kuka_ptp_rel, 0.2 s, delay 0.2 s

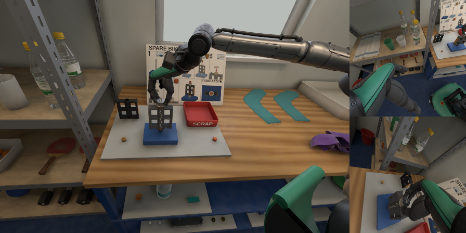R joints 135 65 -119 113 94 -54 18, 518 -209 1025, 0 -1 -100, 88 48 -1, 21, tips 15 28 124, 23 64 125, 6 63 125, -10 41 57, -22 41 52. L joints 92 71 -33 96 103 -115 32, 402 345 1208, -31 -29 -91, -95 13 29, 96, tips 15 12 123, 21 -106 124, 4 -106 125, -13 -107 122, -28 -104 102. Torso joints 227. Base. Head -28 32. Camera 144 -43 1288, 67 -40 -63, -47 -88 7

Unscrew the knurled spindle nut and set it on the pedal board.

R: PTP_REL {A1 -6.97, A2 -4.41, A3 6.21, A4 -10.47, A5 13.35, A6 -10.47, A7 -28.69}
R: GRIP(5.7)
R: SET_index({index_x 0.1, index_y -1.0, index_z -0.1})
R: SET_ring({ring_x -0.9, ring_y 0.7, ring_z -0.8})
L: PTP_REL {A1 0.05, A2 -0.07, A3 -0.01, A4 0.06, A5 -0.01, A6 -0.03, A7 0.11}
